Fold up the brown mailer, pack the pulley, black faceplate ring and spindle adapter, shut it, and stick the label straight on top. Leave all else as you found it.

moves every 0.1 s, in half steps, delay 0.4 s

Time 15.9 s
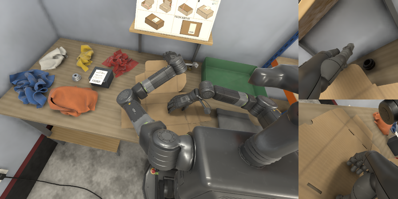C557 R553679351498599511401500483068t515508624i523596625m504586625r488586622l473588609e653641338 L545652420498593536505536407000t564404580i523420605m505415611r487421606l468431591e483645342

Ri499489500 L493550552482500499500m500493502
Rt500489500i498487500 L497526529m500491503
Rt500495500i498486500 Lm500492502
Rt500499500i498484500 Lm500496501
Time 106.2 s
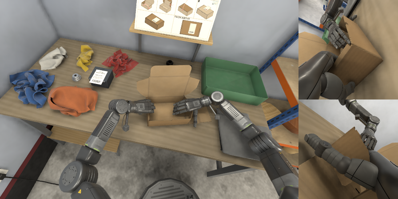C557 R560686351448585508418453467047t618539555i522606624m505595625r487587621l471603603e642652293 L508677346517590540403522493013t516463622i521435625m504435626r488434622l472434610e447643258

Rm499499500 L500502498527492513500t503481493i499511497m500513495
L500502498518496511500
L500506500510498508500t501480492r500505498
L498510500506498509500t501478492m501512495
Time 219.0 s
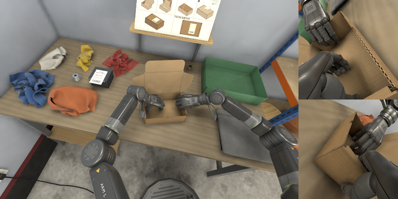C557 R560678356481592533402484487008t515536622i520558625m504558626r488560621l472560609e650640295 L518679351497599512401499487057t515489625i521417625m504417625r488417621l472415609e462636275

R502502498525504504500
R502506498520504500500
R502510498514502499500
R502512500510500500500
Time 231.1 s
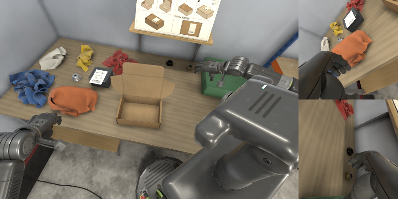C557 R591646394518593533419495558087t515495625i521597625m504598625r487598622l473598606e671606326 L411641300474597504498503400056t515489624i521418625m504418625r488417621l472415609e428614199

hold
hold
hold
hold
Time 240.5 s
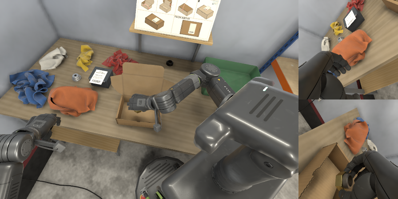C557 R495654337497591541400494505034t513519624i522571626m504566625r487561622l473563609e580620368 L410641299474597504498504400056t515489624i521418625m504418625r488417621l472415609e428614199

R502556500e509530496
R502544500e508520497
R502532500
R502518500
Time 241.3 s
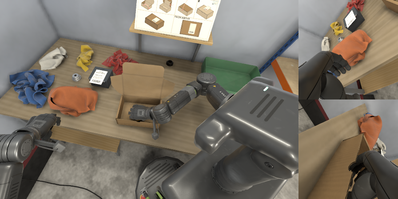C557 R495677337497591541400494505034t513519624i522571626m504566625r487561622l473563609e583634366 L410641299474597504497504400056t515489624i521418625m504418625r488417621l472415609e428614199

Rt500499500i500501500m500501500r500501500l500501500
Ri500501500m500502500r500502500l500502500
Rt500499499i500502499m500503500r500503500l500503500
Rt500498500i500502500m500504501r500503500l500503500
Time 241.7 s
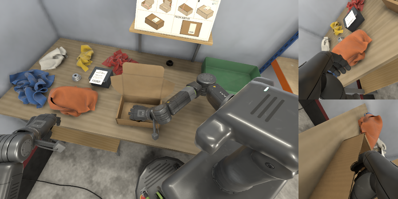C557 R495678337497591541400494505035t514519624i522571626m504566625r487561622l473563609e583634366 L410641299474597504498504400056t515489624i521418625m504418625r488417621l472415609e428614199

Rt500495500i500506500m500508501r500507500l500507500
Rt501491500i500510499m500514500r500517500l500515500
Rt501487500i499514499m500516500r500523500l499520500
Rt501485500i499516499m500517500r501520501l500519499
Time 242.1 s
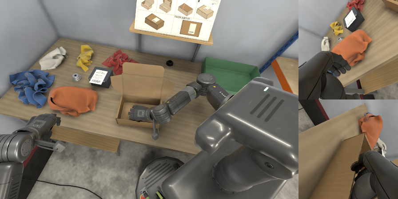C557 R495678337497591541400494505039t514517624i522573626m504568625r487564622l473566609e583634366 L410641299474597504498504400056t515489624i521418625m504418625r488417621l472415609e428614199

Rt501486501i499517500m500519500r501517500l499520495
Rt501484499i500516500m500519500r500519499l500515494
Rt500490499r500515499
Rl500506497
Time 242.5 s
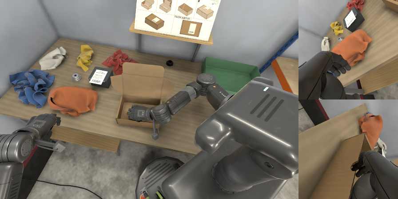C557 R495678337497591541400495505063t514506624i521585625m504584625r487583622l472584610e583634366 L410641299474597504498504400056t515489624i521418625m504418625r488417621l472415609e428614199

Ri500501500
hold
hold
hold
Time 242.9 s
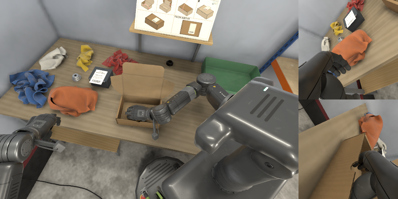C557 R495678337497591541400494505096t515489624i521604625m504604625r488604622l473599605e583634366 L410641299474597504498504400056t515489624i521418625m504418625r488417621l472415609e428614199

R502492500
R504464499
R504432499
R504404501
R505390503e490432512
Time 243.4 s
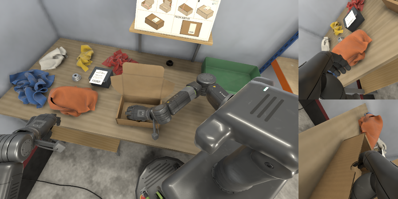C557 R495678337497591541400494505096t515489623i521604625m504605625r488605622l472603603e583634366 L410641299474597504498504400056t515489624i521418625m504418625r488417621l472415609e428614199

R509380506e496424513
R514380510498502502500e502426510
R521382517498504502500
R526386522
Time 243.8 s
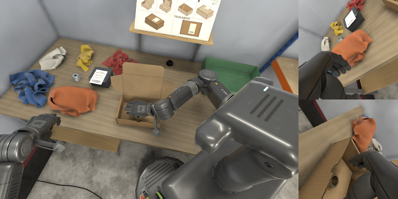C557 R495667337497591541400494505096t515489623i521604625m504605625r488605622l472603603e582629367 L410641299474597504498504400056t515489624i521418625m504418625r488417621l472415609e428614199

R532388529498506500500
R535388534498506502500
R538392540498506502500
R541396546498506502500
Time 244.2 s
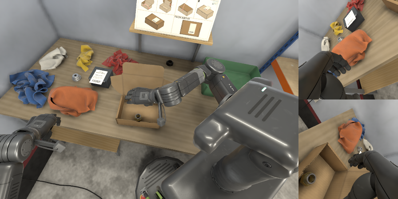C557 R497644339496591541400493506096t515489623i521604625m504605625r488605622l472603603e583614369 L410641299474597504498504400056t515489624i521418625m504418625r488417621l472415609e428615199

R544402553498508502500
R547410561498508502500e550460495
R548426575500508500500
R548444587500508500500
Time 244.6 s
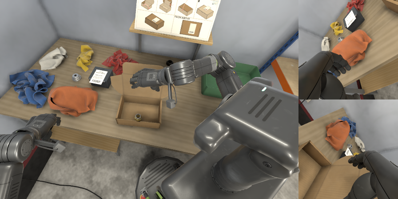C557 R504619347497592540401492510096t515489623i521604625m504605625r488605622l472603603e589604370 L410641299474597504497504400056t515489624i521418625m504418625r488417621l472415609e428615199

R546476599498510500500
R543502606498510500500
R539532603500508498500
R536550597500508498500
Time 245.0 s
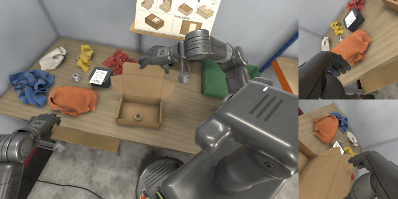C557 R512604358498592539401491515096t515489623i521604625m504605625r488605622l472603603e599596369 L410641299474597504498504400056t515489624i521418625m504418625r488417621l472415609e428614199

R536568587500510498500
R535578579500510498500
R535584573502512498500
R535584571502514498500e539534491
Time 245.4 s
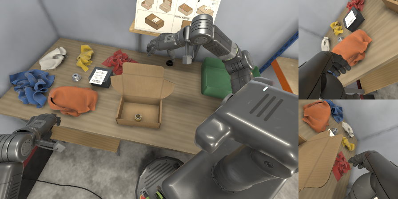C557 R520603378500593538403492521096t515489623i521604625m504605625r488605622l472603603e609600369 L410641299474597504498504400056t515489624i521418625m504418625r488417621l472415609e428615199

R537586571500516498500
R537586571500516498500
R535586571502516500500
R535584571502516500500
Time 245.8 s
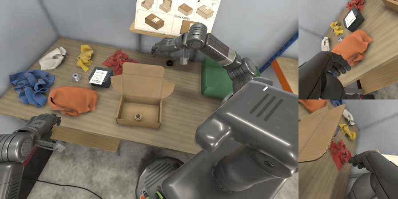C557 R528621397505593537404494529096t515489623i521604625m504605625r488605622l472603603e617609368 L411641299474597504498504400056t515489624i521418625m504418625r488417621l472415609e428614199

R533582573502518500500
R534584575502520500500
R530582576504520499500
R526580579504520499500
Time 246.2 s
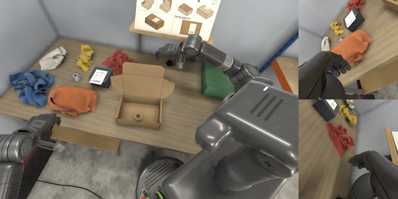C557 R534638411510593536408495539096t515489623i521604625m504605625r488605622l472603603e624616367 L411641299474597504498504400056t515489624i521418625m504418625r488417621l472415609e428614199

R521578582504520499500e476522504
R519576582506520499500
R513564575506520499500
R507552564506516499500
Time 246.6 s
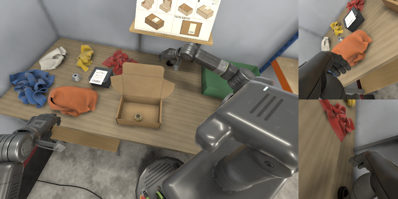C557 R541655426516592536414495551096t515489623i521604625m504605625r488605622l472603603e625623366 L411641299474597504498504400056t515489624i521418625m504418625r488417621l472415609e428614199

R503528538504510499500
hold
R500496500
hold
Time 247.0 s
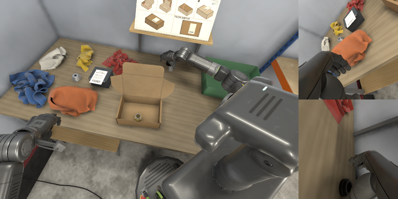C557 R544670442522591535422494562096t515489623i521604625m504605625r488605622l472603603e619627367 L411641299474597504498504400056t515489624i521418625m504418625r488417621l472415609e428615199

hold
hold
hold
R500496498
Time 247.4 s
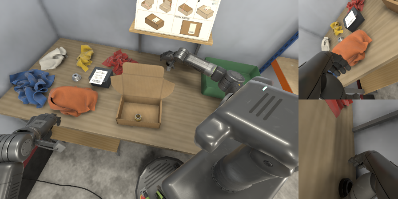C557 R544672446523590536424494565096t515489623i521604625m504605625r488605622l472603603e615629367 L411641299474597504498504400056t515489624i521418625m504418625r488417621l472415609e428615198

hold
R500498498
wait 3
R511504514t500509501i500495501m500494500r500494500l500496502
R519512529t500514501i500489501m500489500r500489500l500492504
R527518536t500514501i500488500m500488500r500488500l500492504
R524518534t500511500i500490500m500488500r500488500l500494503
R521514529t500511500i500490500m500488500r500488500l500493503
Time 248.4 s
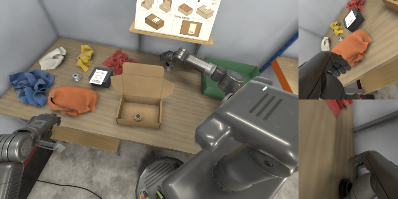C557 R544672446523590536424494564096t515489623i521604625m504605625r488605622l472603603e615629367 L411641299474597504498504400056t515489624i521418625m504418625r488417621l472415609e428615198

R518512523t500512500i500488500m500488500r500488500l500490502
R516512522t500512500i500490500m500488500r500488500l500489502
R513514518t500509500i500490500m500489500r500490500l500488500
R508508511t500501500i500499500m500499500r500495500
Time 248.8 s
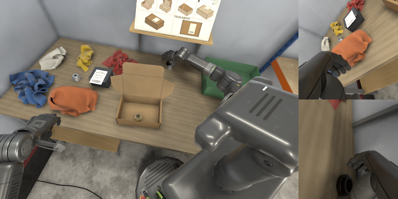C557 R548676452523591536424494564073t515504625i521591625m504592625r488592622l472595607e613630367 L411641299474597504498504400056t515489624i521418625m504418625r488417621l472415609e428615198

Rt500507499i500497500m500501500
R504502501t501514498i500495499m500500499
Rt501514498i500493499m500498499
Rt501515498i500489499m501494499r500498500l500498500
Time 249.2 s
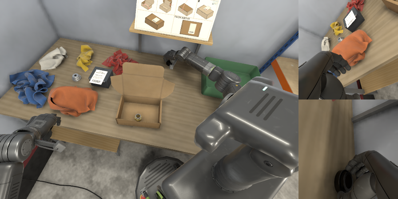C557 R551679457523591536424494564048t515516625i521580626m504577625r488578622l472582610e611631367 L411641299474597504498504400056t515489624i521418625m504418625r488417621l472415609e428615198

Rm501494499r500497500l500496500
Rt502515497r500497500
Rr500498500
hold
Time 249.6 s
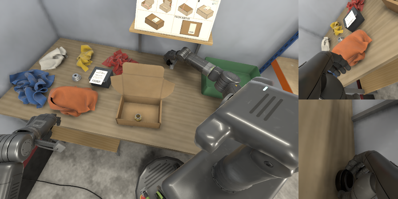C557 R551679458523590536424494564047t515518624i521580626m503578625r488576622l472578609e611631367 L411641299474597504498504400056t515489624i521418625m504418625r488417621l472415609e428615199

hold
hold
R508484476
R514466451500498500500
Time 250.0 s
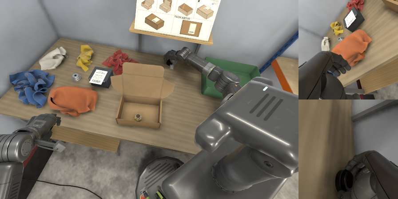C557 R551679458523590536424494564046t515517624i522579626m504577625r488573622l472574609e611631367 L411641299474597504498504400056t515489624i521418625m504418625r488417621l472415609e428615199

R525452424500496500500
R534448407500494500500e593474475
R538448398500492500500
R538448398500490500500
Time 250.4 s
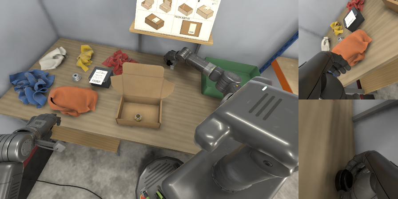C557 R552678455523590536424494564046t516518624i522580626m504577625r488572622l472574609e612631367 L410641299474597504498503400056t515489624i521418625m504418625r488417621l472415609e428615199

R537450400498490500500
R537448400498490500500
R535442402498488500500
R533438403500486500500
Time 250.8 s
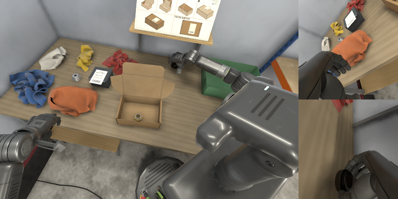C557 R558669437521590538421493561046t516518624i522580626m504577625r488572622l472574609e630627362 L411640299474596504498504400056t515489624i521418625m504418625r488417621l472415609e429614198

R532432407500486500500
R529434412500486500500
R518452442498490500500
R508478474
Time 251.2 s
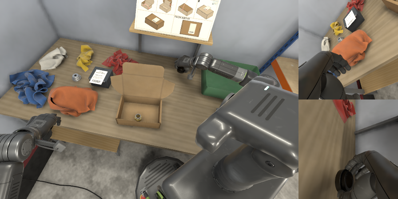C557 R565659418518590539416494554046t516518624i522580626m504577625r488572622l472574609e646621354 L411641299474597504498504400056t515489624i521418625m504418625r488417621l472415609e428614198

hold
hold
hold
hold
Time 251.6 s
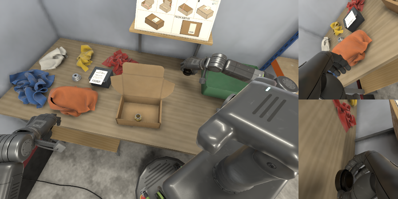C557 R570649404515590540412494547046t516518624i522580626m504577625r488572622l472574609e657615346 L411640299474597504498504400056t515489624i521418625m504418625r488417621l472415609e428614199

hold
B499505494
B498513484
B498523471
B497532460
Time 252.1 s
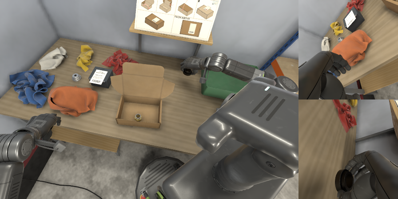C557 R570649404515591539412494548046t516518624i522580626m504577625r488572622l472574609e657615346 L411641299474597504498504400056t515489624i521418625m504418625r488417621l472415609e428614199

B496541449
R497494496502500500500 B496548440
B496554432
R500498500i498489498m500494499 B496559425
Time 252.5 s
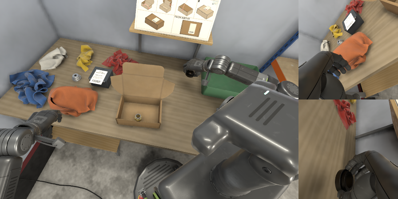C557 R574650401517591538414494551046t516518624i522580626m504577625r488572622l472574609e657615339 L410640303474596505493503400056t515489624i521418625m504418625r488417621l472415609e423614201

B496562422
B497564420
B497564419
B497563419
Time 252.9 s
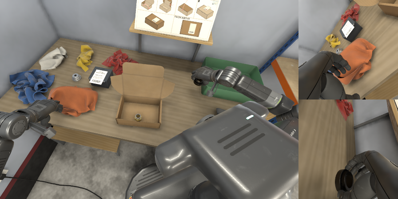C557 R585649381524590535426494567046t516518624i522580626m504577625r488572622l472574609e655615310 L405640317476596510474504404056t515489624i521418625m504418625r488417621l472415609e401614213

B496561422
B496557429
B496552435
B497544444
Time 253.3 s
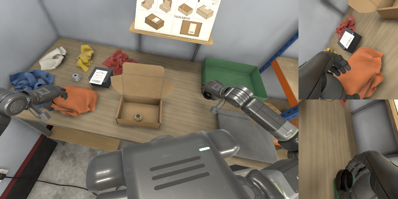C557 R593649357532590529444494582046t516517624i521579625m504577625r488572622l472574609e646615271 L403640336479596516452504412056t515489624i521418625m504418625r488417621l472415609e376614235

B497536454
B497528465
Rt500515498 B498519475
B499509487
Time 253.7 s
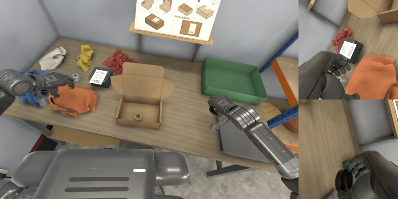C557 R595649334537590522461494592046t516517624i521579625m504577625r488572622l472574609e629615238 L405641352483597519435504424056t515489624i521418625m504418625r488417621l472415609e358614260

hold
hold
hold
hold
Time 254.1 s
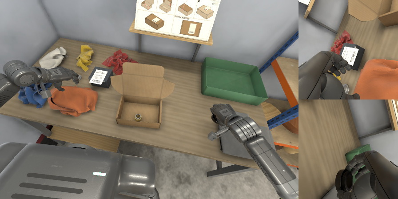C557 R595649324539590518470494595046t516517624i521579625m504577625r488572622l472574609e617615223 L407641360485597521429504430056t515489624i521418625m504418625r488417621l472415609e351614275

hold
hold
Rt499516497i500490499
hold
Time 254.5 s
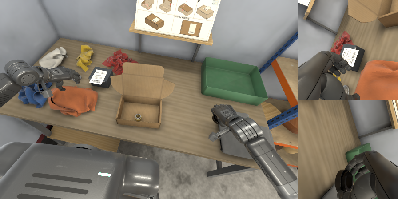C557 R596649324539591518470494595046t516517625i521579625m504577625r488572622l472574609e617615222 L408640360484596521428503430056t515489624i521418625m504418625r488417621l472415609e351614276

hold
R457498512500490500500 L488502526502496502500t500504500i500496500m500496500r500497500l500496500
R415498523500480500500 L477508555502494502500t500509500i500491500m500491500r500491500l500492499
R386496531500470500500 L471514574502492502500t500514500i500487500m500486500r500487500l500489497
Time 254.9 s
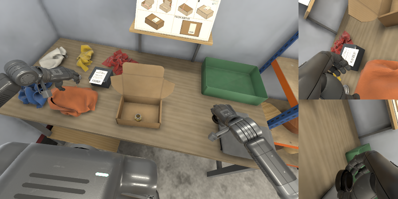C557 R595649324539590518470494595046t515517624i521579625m504577625r488572622l472574609e617615222 L408641360484597521428504430056t515489624i521418625m504418625r488417621l472415609e350614276

R387494528500468500500 L469514577502492502500t501513501i500483500m500483500r500486500l500488495
R386492522500466500500 L471510574505492503500t500512500r500490500l500492496
R387490516500466500500t502515498 L472508570505492503500t500508500r500492500l500494497
R389490516500464502500e480510571 L472510570505492503500t500504499
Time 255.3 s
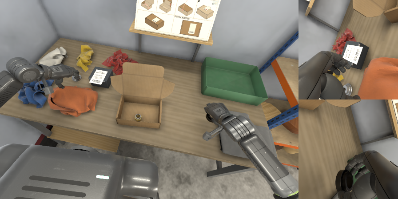C557 R585649327537590521462494592046t514517624i521579625m504577625r488572622l472574609e617617227 L405642367483596521430504428067t515494624i521412625m504412625r488411622l472409609e352615278

R389490516500464502500e478508571 L472512570505490503500
R387492516500464500500e473508576 L472516570505490503500
R389494516502464500500 L474520568505492503500
R389498518502466500500 L476522561505494503500
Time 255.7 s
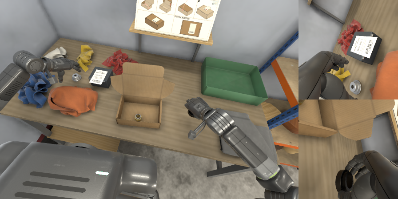C557 R562648332531590529442494581046t514517624i521579625m504577625r488572622l472574609e614621241 L399644382480596522434504425096t515509624i521397625m504398625r488398622l472399604e357618287

R392502519500466502500 L481528552503494504500
R392510523500468502500 L485536541502494502500
R397516527500472500500 L486542533502496502500
R406522529500478500500 L488548526502496502500
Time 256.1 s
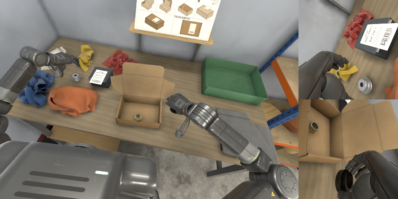C557 R540648336523590536424494564046t515517625i521579625m504577625r488572622l472574609e609623256 L393649396477595523439504421096t515509624i521397625m504397625r488397622l472398604e363620295

R423522526502482502500 L492546524
R456516514 L496530513502498502500
R485504505
R502496498500500500500
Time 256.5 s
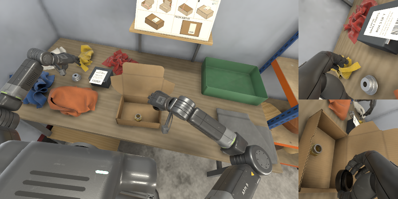C557 R518651341515591539412494547046t515517625i521579625m504577625r488572622l472574609e598626271 L390657405476594523441504419096t515509624i521397625m504397625r488397622l472398604e369623300

hold
L500498498
R500510498e502500498 L498512502t500493500i500507500m500505500r500505500l500504502
R502534498e503512493 L495534505t500487500i500512500m500511500r500511500l500508504
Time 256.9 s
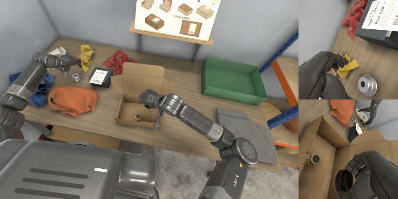C557 R510654345512590541409494542046t515517625i521579625m504577625r488572622l472574609e592629278 L389662407475594523442505418096t515509624i521397625m504397625r488397622l472398604e371626302

R504554497 L493552505t500487500i500512500m500512500r500512500l500509504
R502562498 L493556505t500488500i500511500m500512500r500511500l500508503
R502560498 L495548507t500487500i500512500m500512500r500512500l500509502e511512506
R501560496 L495544505t500486500i500512500m500512500r500512500l500511501
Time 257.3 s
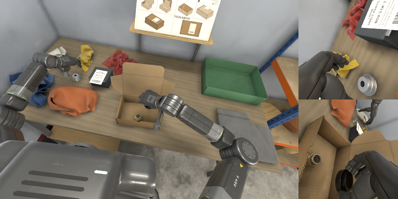C557 R510654344513591540409494542046t515517625i521579625m504577625r488572622l472574609e592629278 L389663408475594523442505418094t515508624i521399625m504398625r488397622l472399604e371626302

R501552496 L494532503t500488500i500512500m500512500r500512500l500514501
R501540496 Lt500490500i500511500m500512500r500512500l500513500
R500528498 L502502498t500501500i500500499m500499500r500505500l500505500
R502526498 Lt501495499i500501499m500497499
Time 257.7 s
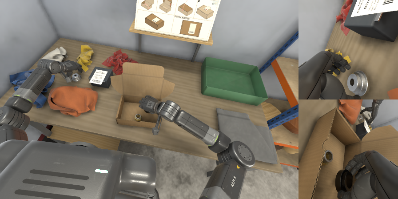C557 R510668344513591540409494542046t515517625i521579625m504577625r488572622l472574609e592635276 L387675409475594523442505418058t515489624i521417625m504416625r488415622l472412609e373629303

R500520498 Lt501488498i500504499m500497499l500498500
R502510498 Lt502487498i500506499m500501499
Lt502486498i500511499m500505500r500501500l500501500
Li499512499r500504500l500504500
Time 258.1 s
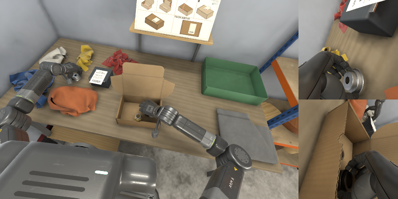C557 R510676344513591540409494542046t515517625i521579625m504577625r488572622l472574609e591639274 L386678410475594524442505418045t514484624i521423625m504424626r488426622l473425609e374630303

Lt502487498i499513499m500504500
L502500498i499513498m500504499l500503500
Lt503486497i500513498r500502500l500502500
hold
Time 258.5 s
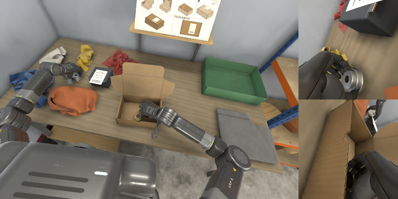C557 R510678344512590541409494542046t515517625i521579626m504577625r488572622l472574609e591641273 L386678410475594524442505418042t514480624i521422625m504424625r488426622l473424609e374631303

hold
hold
hold
hold
Rt501508499i499495500m500497500 L505468495500502500500
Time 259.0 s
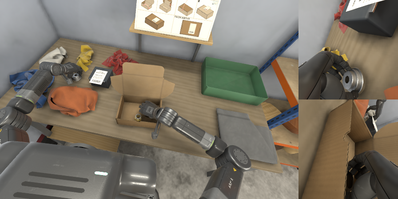C557 R510678344512590541409494542046t515517625i521579626m504577625r488572622l472574609e591641273 L386678410475594524442505418042t515481624i521423625m504426625r488430622l473428609e374631303

Rt500501500i500499500m500499500 L511436492500506500500
Rt500499500i500501500m500501500r500501500l500501500 L526402485502512500500
R502494498t500498500i500501500m500502500r500502500l500502500 L544394472500518502500
R501470496t500498500i500502500m500503500r500503500l500503500 L559400457500524502500
R501442496t500497500i500503500m500504500r500504500l500504500 L570416447500528500500
R501414492t500491500i500508500m500508500r500513500l500512500 L576436436500532500500t501485498m500501500
